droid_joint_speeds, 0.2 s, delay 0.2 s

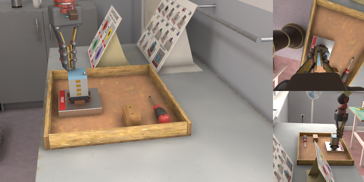R joints -26 17 41 98 0 23 -89, 464 218 135, 0 0 -100, 90 43 0, 8. Torso joints 352. Base. Camera 616 -842 494, 5 92 -40, 100 -5 0

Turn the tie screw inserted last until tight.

[0.02, 0.01, -0.01, -0.02, 0.00, 0.01, 2.18, 1.00, 0.000, 0.000, 0.000, 0.00]
